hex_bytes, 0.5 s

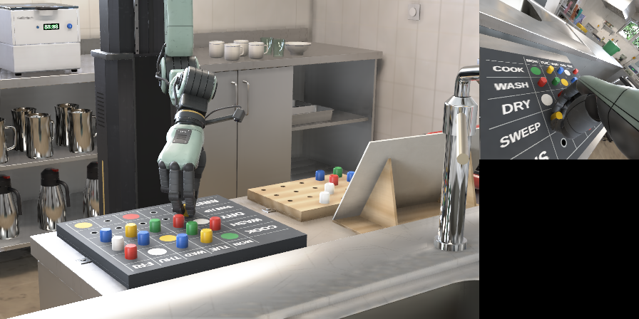R -101 489 1570, 0 100 0, -27 0 -96, 12, tips 19 39 148, 31 70 150, 8 71 150, -13 51 68. Camera 511, 0 24 97, 100 -1 0

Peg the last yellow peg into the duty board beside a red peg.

7FF8037AD800800800DCC7E971184E81188082780288F834800800800
